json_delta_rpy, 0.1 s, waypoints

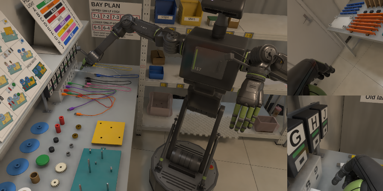R 71 -834 74, 17 -54 -82, -94 -35 4, 12, tips 15 28 124, 15 66 125, 6 44 72, -10 41 65, -22 40 59. L 460 178 372, 0 0 -100, -100 0 0, 96, tips 15 12 123, 21 -106 124, 4 -106 125, -13 -107 122, -28 -104 102. Base. Camera 1153 124 889, -73 -32 -60, -44 90 6

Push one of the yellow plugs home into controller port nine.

{"right": {"position": {"x": -39.0, "y": 3.1, "z": 4.4}, "rotation": {"roll": -0.3, "pitch": 0.6, "yaw": 0.6}, "thumb": {"thumb_x": 0.0, "thumb_y": 0.3, "thumb_z": -0.1}, "index": {"index_x": -0.1, "index_y": -0.5, "index_z": 0.0}, "middle": {"middle_x": 0.0, "middle_y": 0.1, "middle_z": 0.9}, "ring": {"ring_x": 0.0, "ring_y": 0.0, "ring_z": -0.1}, "little": {"little_x": 1.1, "little_y": -1.1, "little_z": 0.7}}, "left": {"position": {"x": -0.5, "y": -1.1, "z": 0.3}, "rotation": {"roll": -0.1, "pitch": -0.1, "yaw": 0.0}}, "base": {"forward": -0.1, "left": 0.1, "turn_left": 0.0}}
